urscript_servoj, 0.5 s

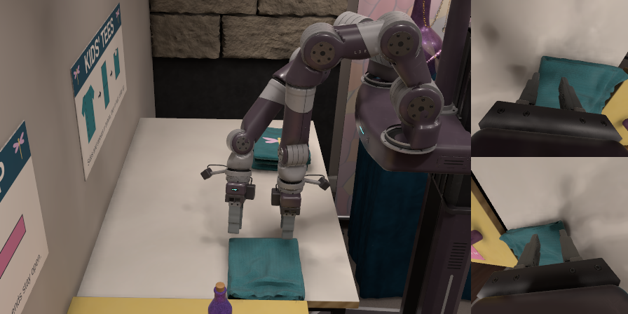R joints -37 66 36 33 30 34 -161, 472 203 71, 2 37 -93, -8 -93 -37, 40. L joints 1 25 63 91 109 -3 -107, 336 205 71, 1 5 -100, -4 100 5, 40. Torso joints 825. Base. Camera 405 1427 967, 5 -87 -49, -100 -6 2
servoj([-0.6526, 1.1494, 0.6313, 0.5728, 0.5163, 0.5951, -2.8053]) # right
rq_move(146) # right
servoj([0.0106, 0.4315, 1.0938, 1.5811, 1.8954, -0.0570, -1.8625]) # left
rq_move(146) # left
set_torso([0.825])
set_base([0.000, 0.000, 0.0000])

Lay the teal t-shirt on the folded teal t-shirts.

servoj([-0.6474, 1.1806, 0.5957, 0.5691, 0.4499, 0.6453, -2.7938]) # right
servoj([-0.1114, 0.4025, 1.1825, 1.5103, 1.9296, -0.1430, -1.7684]) # left
set_base([0.000, 0.000, -0.0004])
